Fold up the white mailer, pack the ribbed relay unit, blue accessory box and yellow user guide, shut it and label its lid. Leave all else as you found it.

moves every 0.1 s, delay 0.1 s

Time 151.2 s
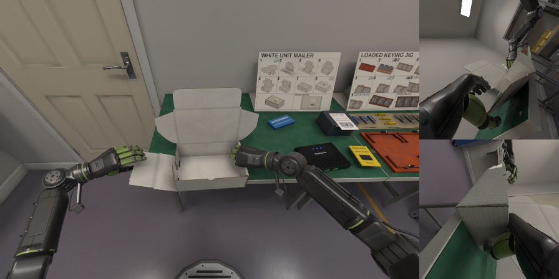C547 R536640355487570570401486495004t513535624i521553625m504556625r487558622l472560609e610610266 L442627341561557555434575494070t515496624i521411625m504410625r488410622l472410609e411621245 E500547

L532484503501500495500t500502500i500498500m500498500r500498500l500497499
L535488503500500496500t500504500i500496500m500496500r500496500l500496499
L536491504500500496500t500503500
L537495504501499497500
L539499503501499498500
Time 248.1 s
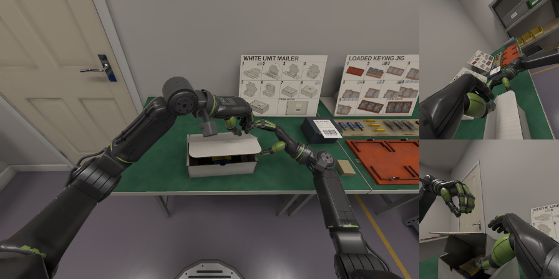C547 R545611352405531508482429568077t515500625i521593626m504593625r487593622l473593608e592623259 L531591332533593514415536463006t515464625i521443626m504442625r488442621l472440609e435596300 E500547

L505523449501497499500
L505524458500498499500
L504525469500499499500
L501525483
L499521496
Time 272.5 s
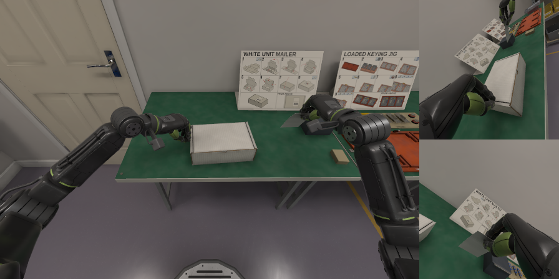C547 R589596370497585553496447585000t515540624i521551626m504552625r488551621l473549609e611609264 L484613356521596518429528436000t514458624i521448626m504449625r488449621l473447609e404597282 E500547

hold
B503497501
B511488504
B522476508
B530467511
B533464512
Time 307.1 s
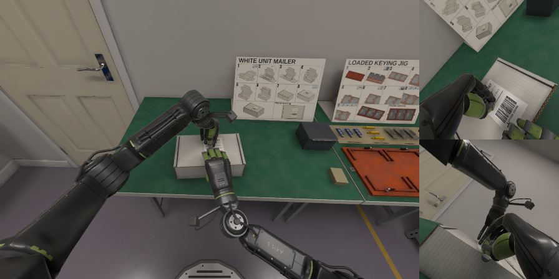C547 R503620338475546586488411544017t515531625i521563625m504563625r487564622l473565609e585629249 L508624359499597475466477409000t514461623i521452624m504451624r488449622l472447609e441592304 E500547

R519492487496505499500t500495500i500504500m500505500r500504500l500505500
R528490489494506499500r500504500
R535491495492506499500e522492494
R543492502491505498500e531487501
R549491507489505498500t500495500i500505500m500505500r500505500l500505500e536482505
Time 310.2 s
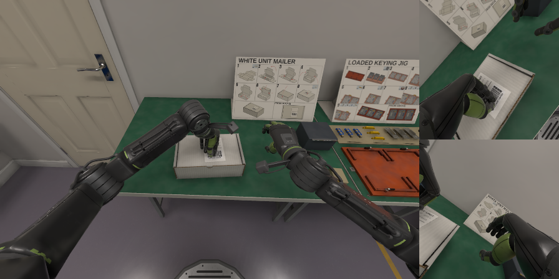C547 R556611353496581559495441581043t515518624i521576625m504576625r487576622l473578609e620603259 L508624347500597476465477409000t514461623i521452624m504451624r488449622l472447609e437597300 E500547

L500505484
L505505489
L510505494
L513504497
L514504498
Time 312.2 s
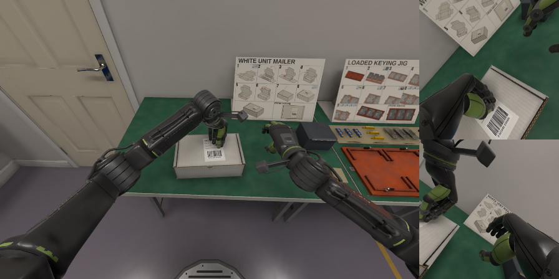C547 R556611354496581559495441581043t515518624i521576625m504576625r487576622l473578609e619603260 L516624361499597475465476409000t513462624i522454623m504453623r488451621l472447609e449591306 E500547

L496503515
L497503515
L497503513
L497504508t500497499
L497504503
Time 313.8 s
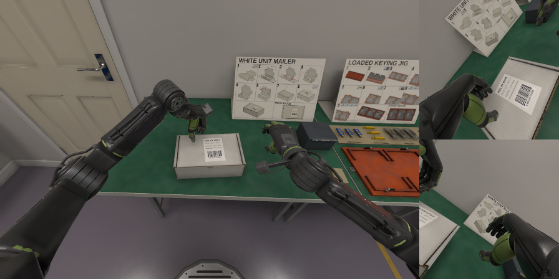C547 R557611353496581559495441581043t515518624i521576625m504576625r487576622l473578609e620602259 L490612360501600490454492412041t514482624i522425626m504427625r488426621l472424610e422592298 E500547

L460491486507506498500
L460490486507506498500
L460490486507506498500t500499500i499501499
L461491487507506498500e463494471
L464492488506506498500
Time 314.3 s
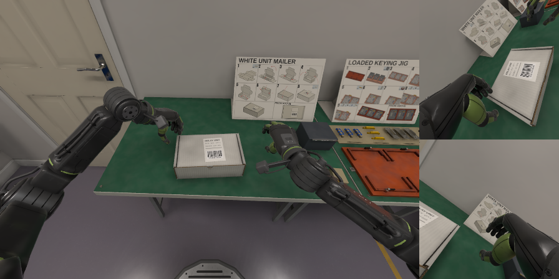C547 R557611353496581559495441581043t515518624i521576625m504576625r487576622l473578609e620602259 L469607354505600504444506417039t515481624i521426625m504426625r487426621l472424610e401592283 E500547

L477494492504504499500
hold
hold
hold
hold
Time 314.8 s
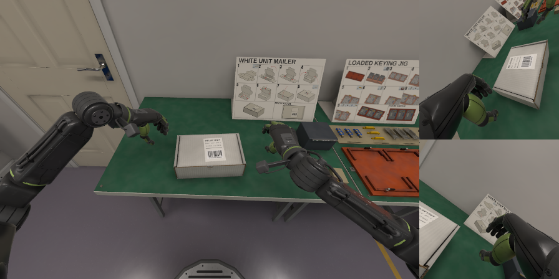C547 R557611353496581558495441581043t515518624i521576625m504576625r487576622l473578609e620602259 L462605351506599509440511421039t515480624i521426625m504426625r487426621l472424610e396591278 E500547

hold
hold
hold
hold
L500499499
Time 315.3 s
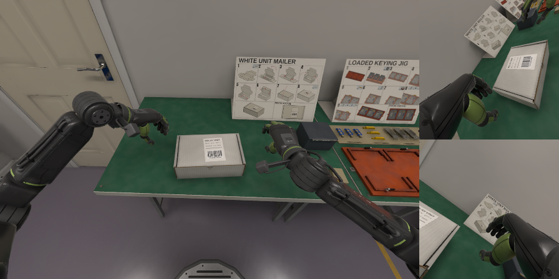C547 R557611353496581559495441581043t515518624i521576625m504576625r487576622l473578609e620602259 L462605351506599509440511420039t515480624i521426625m504426625r487426621l472424610e396591278 E500547

hold
hold
hold
hold
hold
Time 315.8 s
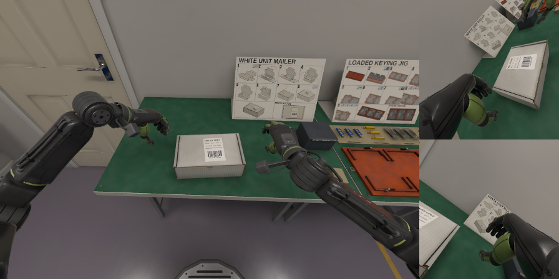C547 R557611353496581559495441581043t515518624i521576625m504576625r487576622l473578609e620602259 L462605351506599509440511420039t515480624i521426625m504426625r487426621l472424610e396591278 E500547

done
